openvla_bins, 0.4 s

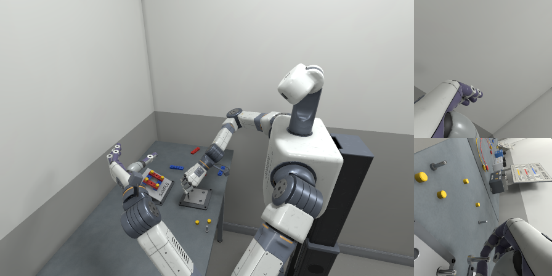R -100 245 1016, -59 67 45, -32 32 -89, 0, tips 18 36 106, 19 54 108, 7 44 66, -10 42 59, -22 41 53. L -218 42 670, 19 -58 79, 97 21 -8, 96, tips 15 12 123, 21 -106 124, 4 -106 125, -13 -107 122, -28 -104 102. Camera 784, 0 -88 -48

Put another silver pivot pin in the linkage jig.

137 129 186 129 138 134 0 128 129 128 128 128 128 128 128 129 128 128 130 128 128 129 128 128 128 128 128 128 255 128 128 128 128 128 128 128 128 128 128 128 128 128 128 128
